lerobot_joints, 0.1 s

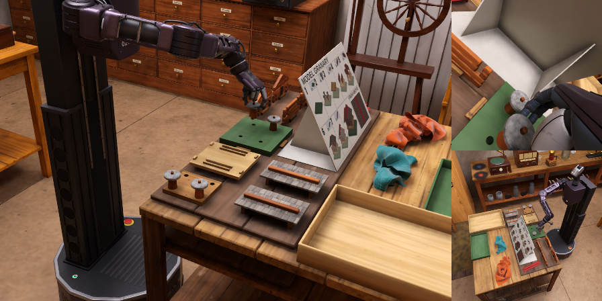R joints 84 -5 -108 84 49 -80 106, 492 146 118, -1 -1 -100, 100 -9 -1, 39, tips 13 14 104, 20 66 105, 5 65 105, -8 36 47, -18 35 43. Torso joints 750. Base. Camera 977 -1270 778, -33 81 -49, 92 39 3
{"j1.pos": 83.9, "j2.pos": -5.5, "j3.pos": -108.1, "j4.pos": 84.1, "j5.pos": 48.6, "j6.pos": -79.7, "j7.pos": 105.6, "grip.pos": 49, "thumb_x.pos": 12.6, "thumb_y.pos": 13.7, "thumb_z.pos": 104.4, "index_x.pos": 19.9, "index_y.pos": 65.7, "index_z.pos": 105.0, "middle_x.pos": 5.1, "middle_y.pos": 65.3, "middle_z.pos": 105.0, "ring_x.pos": -8.4, "ring_y.pos": 35.7, "ring_z.pos": 47.2, "little_x.pos": -18.2, "little_y.pos": 34.8, "little_z.pos": 42.5, "t1.pos": 750.2, "forward.pos": 0.0, "left.pos": 0.0, "turn_left.pos": 0.0}

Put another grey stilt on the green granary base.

{"j1.pos": 80.4, "j2.pos": -6.7, "j3.pos": -105.8, "j4.pos": 80.9, "j5.pos": 45.2, "j6.pos": -80.6, "j7.pos": 103.4, "grip.pos": 30, "thumb_x.pos": 13.7, "thumb_y.pos": 32.6, "thumb_z.pos": 100.5, "index_x.pos": 18.9, "index_y.pos": 55.4, "index_z.pos": 103.3, "middle_x.pos": 5.0, "middle_y.pos": 57.0, "middle_z.pos": 103.1, "ring_x.pos": -8.9, "ring_y.pos": 35.1, "ring_z.pos": 47.0, "little_x.pos": -17.7, "little_y.pos": 34.0, "little_z.pos": 43.1, "t1.pos": 749.7, "forward.pos": 0.1, "left.pos": -0.3, "turn_left.pos": 0.0}
